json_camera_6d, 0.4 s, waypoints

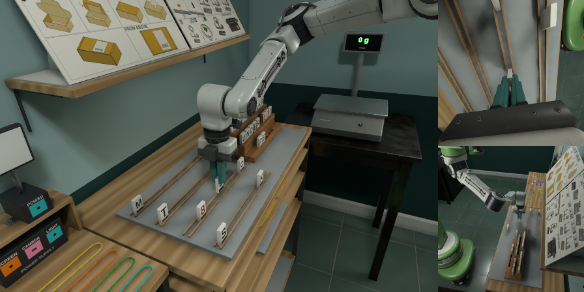R 0 88 798, 4 89 46, 89 18 -43, 9. Base. Camera 520, -4 -89 -46
{"arm": {"position": [0.000, 0.088, 0.798], "rotation": [0.461, -0.422, 0.781, 0.887, 0.181, -0.425], "gripper": 0.009}, "base": [0.000, 0.000, 0.000]}

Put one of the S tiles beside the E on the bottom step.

{"arm": {"position": [0.060, -0.016, 0.874], "rotation": [0.462, -0.422, 0.781, 0.886, 0.177, -0.428], "gripper": 0.000}, "base": [0.000, 0.000, 0.000]}
